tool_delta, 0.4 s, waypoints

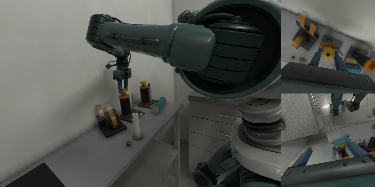R 257 68 814, 0 100 0, -61 0 -80, 110. L -123 207 727, -12 99 7, 48 0 88, 40. Base. Camera 385, -3 31 95, 99 11 0

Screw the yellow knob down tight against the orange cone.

R499500500 L501501501485501604492 B500500500
